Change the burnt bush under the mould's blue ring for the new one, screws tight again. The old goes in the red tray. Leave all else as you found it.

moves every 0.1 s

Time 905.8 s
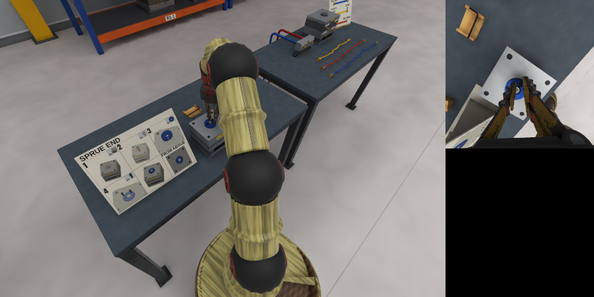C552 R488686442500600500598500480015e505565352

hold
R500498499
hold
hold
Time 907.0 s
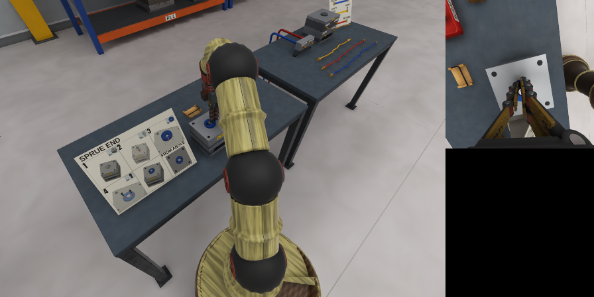C552 R488686443500600500541500409005e505566351

R500498498500560500500
R500498498500560500500
R500498498500559500500
R500498497500559501500
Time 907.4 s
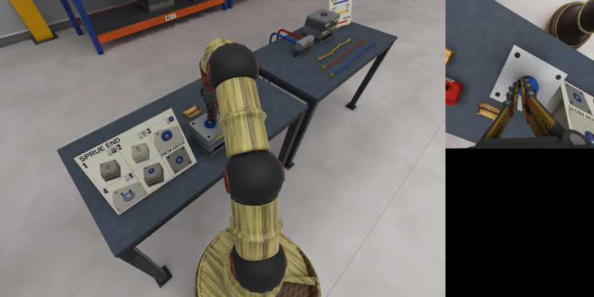C552 R488686443501600500459500409005e505566352

R500498497500559501500
R500498497500559501500
R500498497500559501500
R500498497500559501500
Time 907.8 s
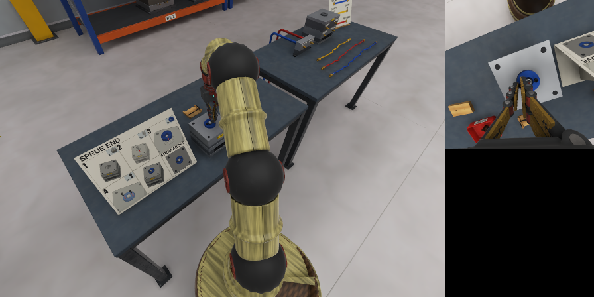C552 R489686442500600500405500469005e505566351

R499498497500559501500
R499498497500559500500
R499498497500559500500
R499498498500559501500
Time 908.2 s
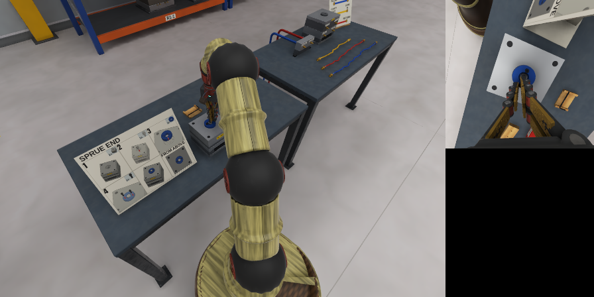C552 R488686442501600500413501549005e505566351

R499498498501559501500
R499498498501559501500
R499498498501559501500
R499498498500559501500
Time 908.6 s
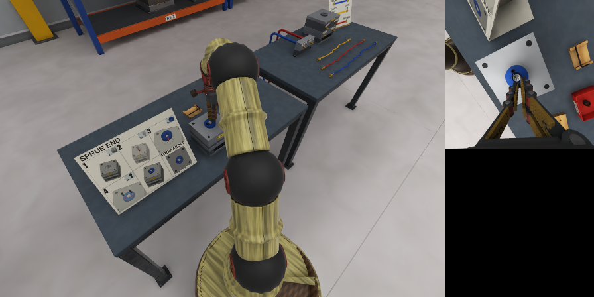C552 R488686442500600500468500595005e505565351

R499498498500559501500
R499498499500559500500
R499498499500555500500
R500498498500536500500
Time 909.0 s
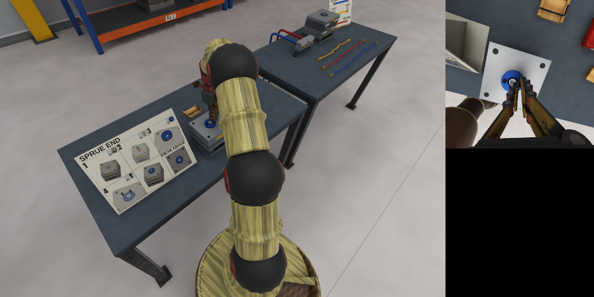C552 R488686442501600500556500583005e505566351

R500498498
hold
hold
R500498498500500500510
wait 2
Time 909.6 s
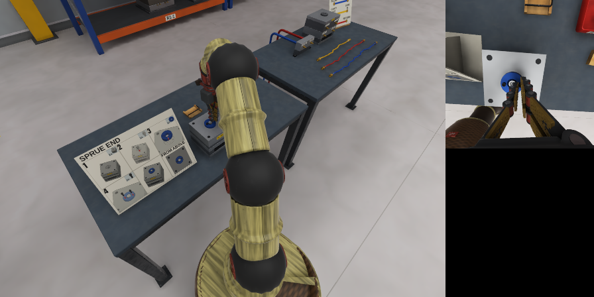C552 R488686442501600500566500575005e505566351

hold
hold
hold
hold
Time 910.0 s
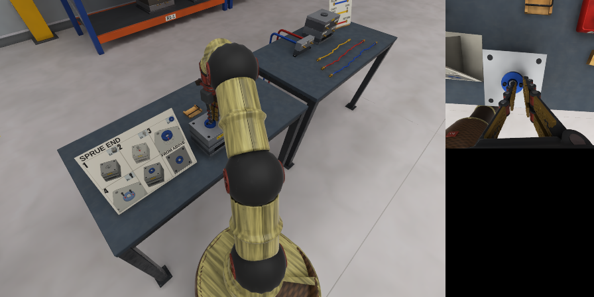C552 R488686442501600500566500575016e505566352

hold
R500497499501488500500
R500496498501465500500
R501496498500448500500
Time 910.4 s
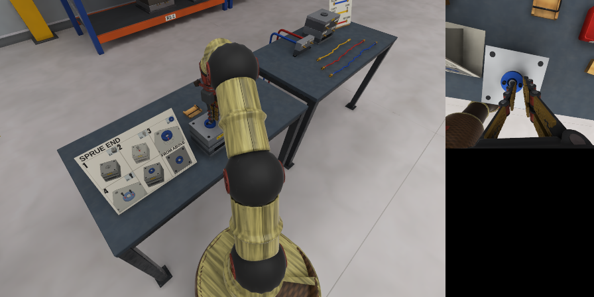C552 R488686442501600500557499582016e505565351

R501497498499442500500
R501498499500442500500
R501498499500441500500
R501497499500441500500
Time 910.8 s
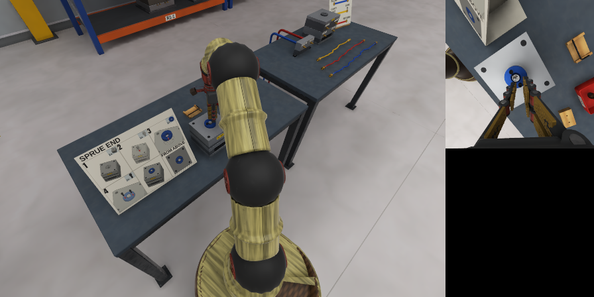C552 R488686442500600500469500595016e505565351

R500497499500441499500
R500498499500441499500
R500498499500441500500
R501498499500442500500
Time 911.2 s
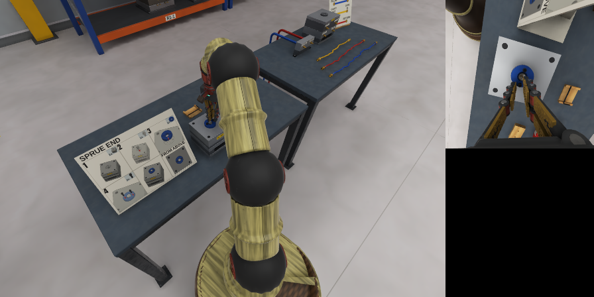C552 R489686442500600500409500541016e505565351

R501498499500442500500
R500498499500441499500
R499498499500441499500
R499498499500441500500
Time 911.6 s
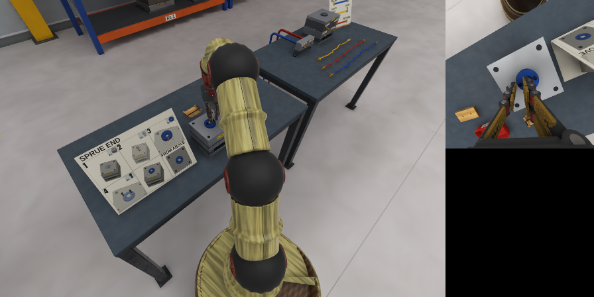C552 R488686443500600500408500460016e505566351

R500498499500441500500
R500498499500442500500
R499498498500442499500
R499498498500441499500
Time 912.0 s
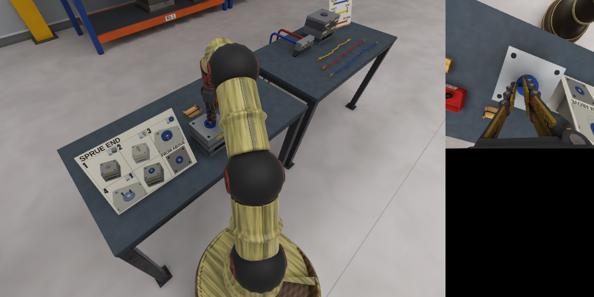C552 R488686443500600500458500409016e505566352

R499498498500441500500
R500498498500441500500
R500498498500441500500
R500498498500441500500
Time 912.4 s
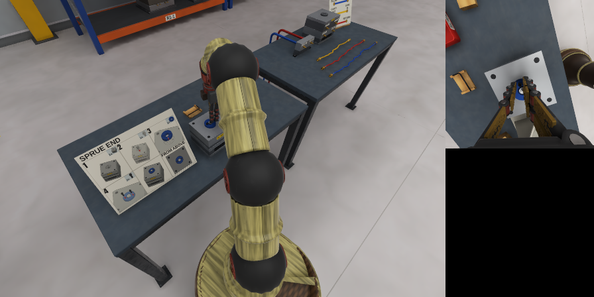C552 R488686442500600500549500413016e505566351

R500499498500442500500
R500499498500447500500
R500500498501457500500
R500500499501471500484
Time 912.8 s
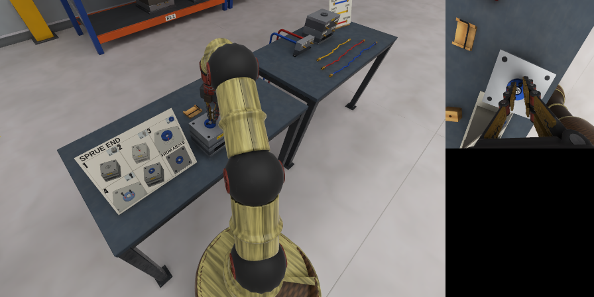C552 R488686442500600500593500462016e505566351

R500499498500486500500
hold
hold
hold
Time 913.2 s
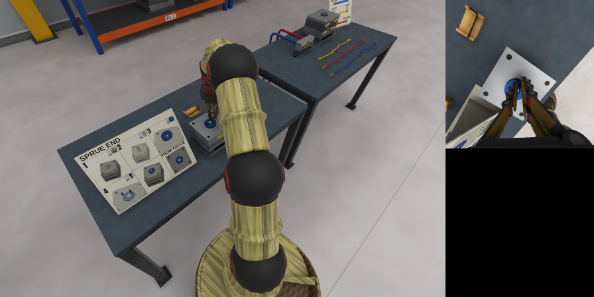C552 R488686442500600500598500480007e505566351

hold
hold
hold
R500498498500507500500
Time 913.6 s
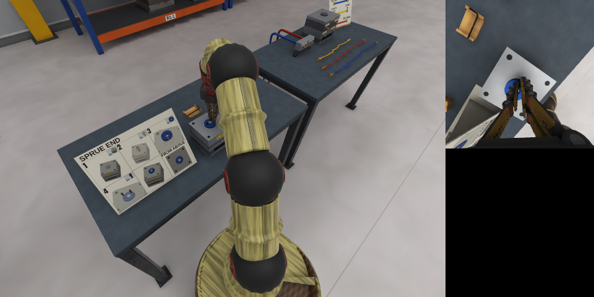C552 R488686442500600500598500480005e505566351

R500498498500520500500
R500498498500535500500
R500498498500548501500
R500498498500556501500
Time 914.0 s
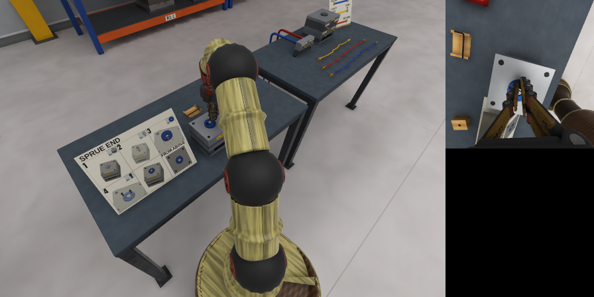C552 R488686442501600500586499449005e505566351

R500499498500559501500
R500499498500559500500
R500499498500559500500
R500498498500560500500
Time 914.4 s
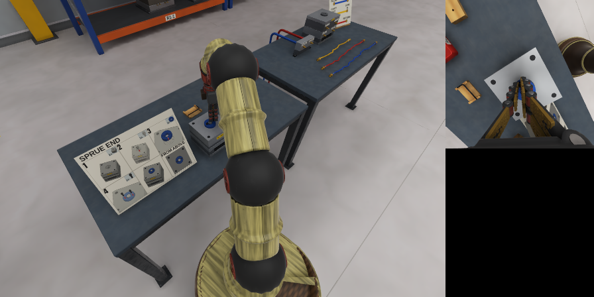C552 R488686443501600500511500401005e505566352

R500499498500560501500
R500499497500559501500
R500499497501559501500
R500499497500560500500
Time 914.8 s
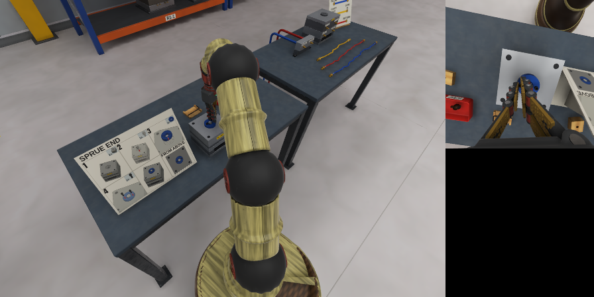C552 R488686443500600500442500419005e505566351

R500499497500560501500
R500499497500559501500
R499499497500559501500
R499499498500560500500
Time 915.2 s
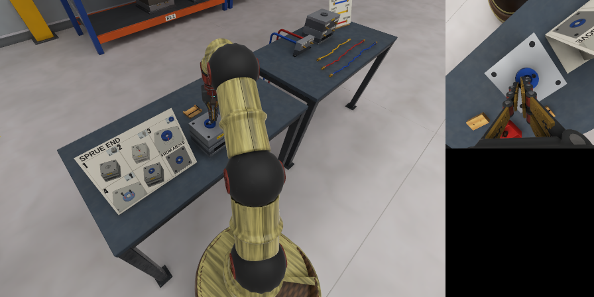C552 R489686442500600500401500488005e505566351

R499499498500560501500
R499499498500559501500
R499499498500559501500
R499499498500559500500
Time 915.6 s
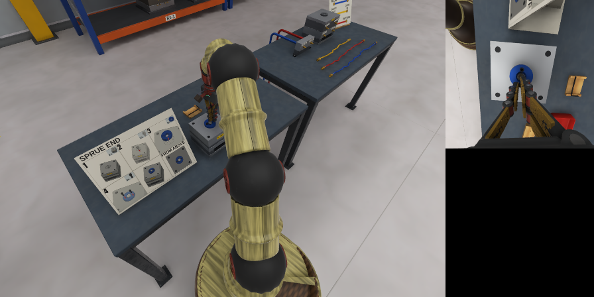C552 R488686442500600500432500573005e505566352

R499499498501559501500
R499499498501559501500
R499499498501559501500
R499499498500559500500
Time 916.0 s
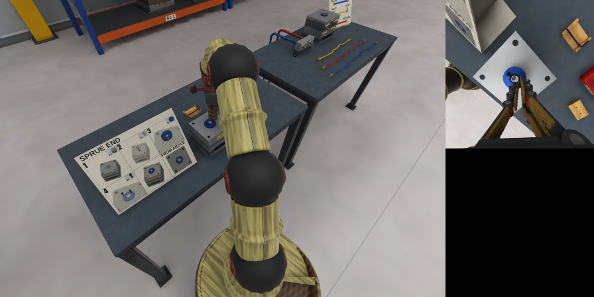C552 R488686442500600500509500600005e505566351

R499499499500559501500
R499499499500546501500
R500499498500524501500
R500498498500507500500
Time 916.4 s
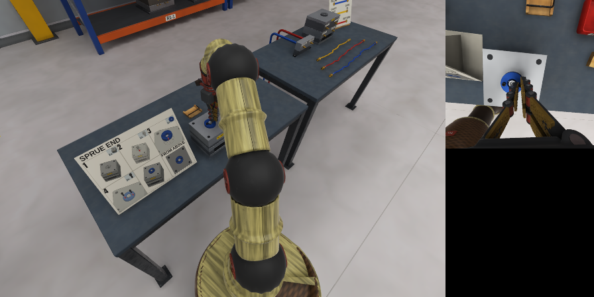C552 R488686442500600500566500575005e505566351

hold
hold
R500498498500500500510
hold
hold
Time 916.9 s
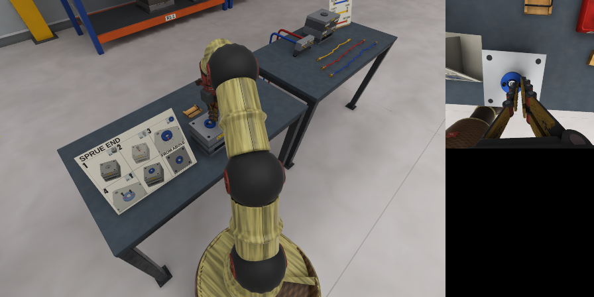C552 R488686442500600500566500575005e505566351

hold
hold
hold
hold
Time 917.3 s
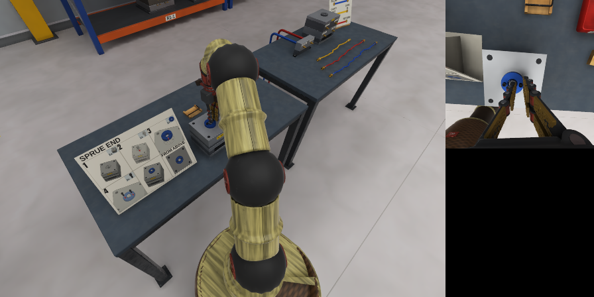C552 R488687442500600500566500575016e505566351

hold
R500497499500487500500
R500497498500465500500
R501496498500449500500
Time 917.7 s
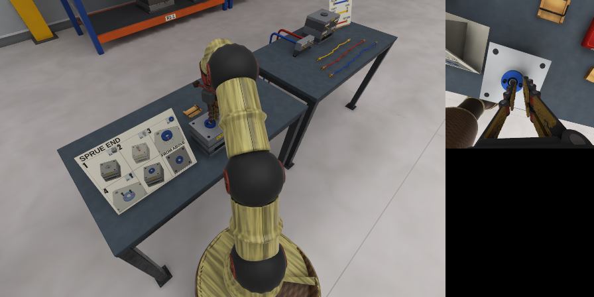C552 R488686442500600500540500592016e505566351

R501496498500443500500
R501497499500441500500
R501498499500441500500
R501498499500441500500
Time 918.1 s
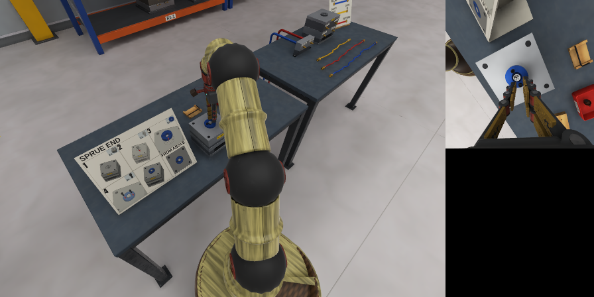C552 R488686442500600500469500595016e505566351

R500498499500441500500
R500498499500441500500
R500498499500441499500
R501498499500441499500
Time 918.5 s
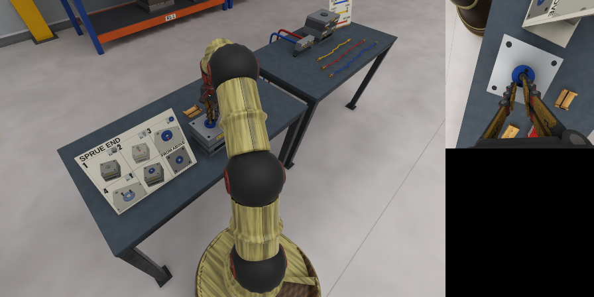C552 R488686442500600500405501531016e505566351

R500498499500442500500
R500498499500442500500
R500498499500441500500
R500498498500441500500
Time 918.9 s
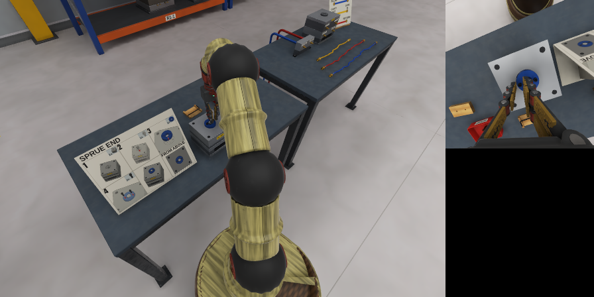C552 R488686443500600500413500451016e505566351

R500498499500441500500
R500498499500441500500
R499498499501441499500
R499498498501442499500
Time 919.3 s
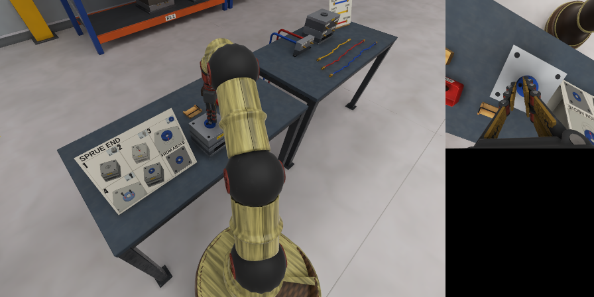C552 R488686443500600500478500402016e505566351

R499498498500442500500
R500498498500441500500
R500498499500441500500
R500498498500441499500
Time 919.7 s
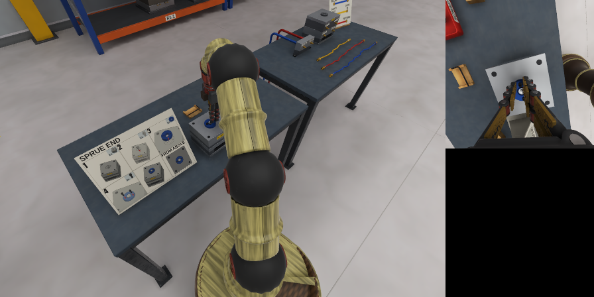C552 R488686443500600500549500413016e505566351

R500499498500441499500
R500500497500447500500
R500500498500457500500
R500499498500471500484
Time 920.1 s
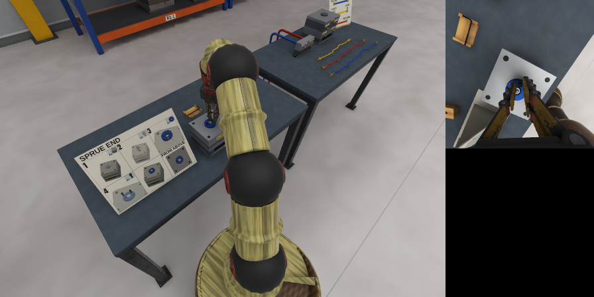C552 R488686442500600500596500474016e505566351

hold
R500499498500497500500
hold
hold
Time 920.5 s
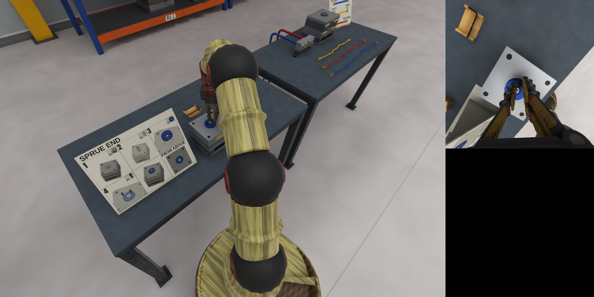C552 R488687442500600500598500480014e505566352

hold
hold
R500498498
R500498498501507500500
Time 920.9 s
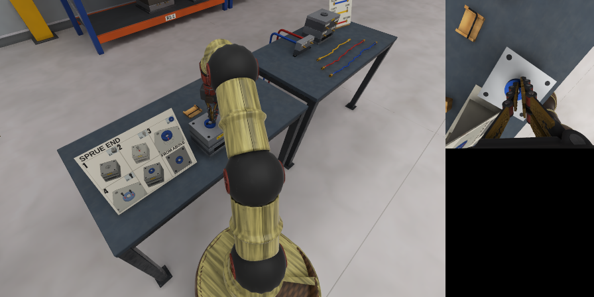C552 R488687442500600500598500480005e505566351

R500498498500519500500
R500498498500534500500
R500498498500548501500
R500498498500556501500
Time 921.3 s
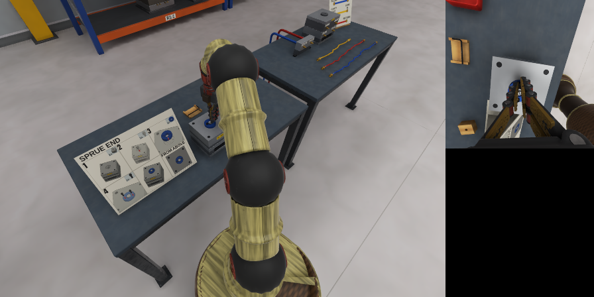C552 R488687442500600500580500440005e505566351

R500498498500558501500
R500498498500559500500
R500498498500559500500
R500498498500559501500
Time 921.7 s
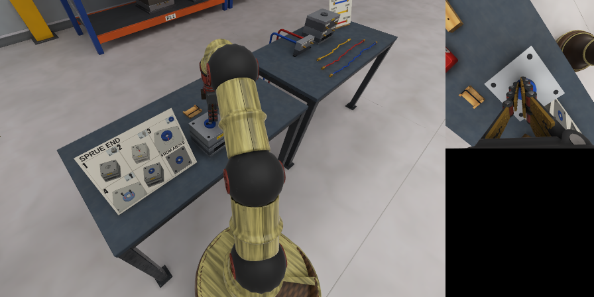C552 R488687443501600500500500400005e505566351

R500498498500559501500
R500498497500559501500
R500498497500559501500
R500498497500559501500
